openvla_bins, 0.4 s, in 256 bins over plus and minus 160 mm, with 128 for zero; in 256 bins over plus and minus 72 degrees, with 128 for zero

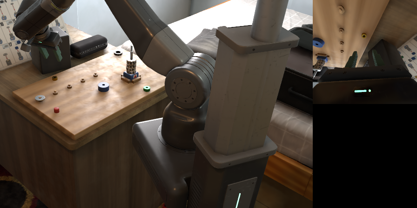R -391 -180 1436, 8 53 84, -95 -22 24, 46. Base. Camera 797, 6 -83 -55

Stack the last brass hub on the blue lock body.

125 161 150 128 128 128 108 128 128 128
